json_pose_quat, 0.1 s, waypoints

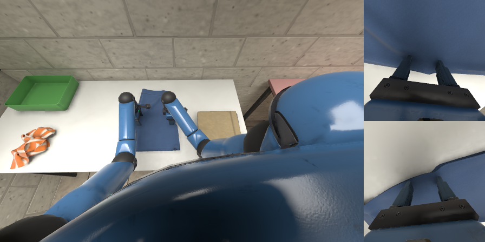R 486 -110 25, 0 0 -100, -93 36 0, 61. L 563 90 24, 0 0 -100, -93 36 0, 62. Base. Head -22 63. Camera 89 -24 779, 42 -17 -89, -38 -93 0
{"right": {"position": [0.486, -0.110, 0.025], "rotation": [0.001, 0.566, -0.824, -0.002], "gripper": 0.061}, "left": {"position": [0.563, 0.090, 0.024], "rotation": [0.001, 0.568, -0.823, 0.000], "gripper": 0.062}, "base": [0.000, 0.000, 0.000], "head": [-0.385, 1.099]}

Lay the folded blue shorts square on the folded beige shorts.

{"right": {"position": [0.486, -0.111, 0.017], "rotation": [-0.002, 0.564, -0.826, 0.000]}, "left": {"position": [0.562, 0.090, 0.017], "rotation": [-0.003, 0.564, -0.826, -0.003]}, "base": [0.000, 0.001, 0.000], "head": [-0.389, 1.097]}
